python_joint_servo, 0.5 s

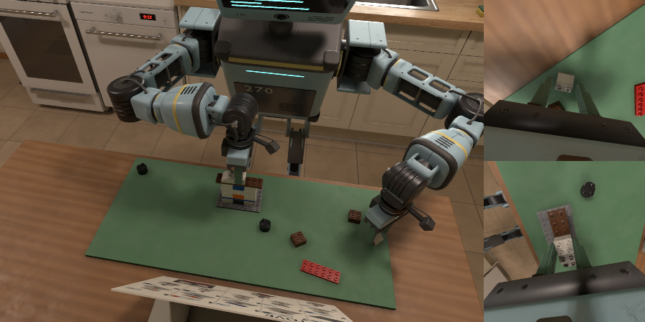R joints 121 22 -81 106 92 -98 -7, 457 -53 129, 1 0 -100, 100 2 1, 31. L joints 117 58 -91 101 -93 86 -93, 516 327 39, 0 0 -100, 68 -73 0, 46. Torso joints 352. Base. Camera 1080 52 843, -68 -11 -72, -17 99 1
right.servo_j([2.116, 0.392, -1.417, 1.846, 1.611, -1.717, -0.131])
right.gripper.move(0.031)
left.servo_j([2.042, 1.008, -1.590, 1.770, -1.618, 1.507, -1.629])
left.gripper.move(0.046)
torso.move(0.352)
base.move(0.000, 0.000, 0.000)

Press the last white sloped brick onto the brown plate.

right.servo_j([2.112, 0.391, -1.418, 1.845, 1.612, -1.718, -0.132])
right.gripper.move(0.016)
left.servo_j([2.029, 1.004, -1.593, 1.763, -1.628, 1.494, -1.631])
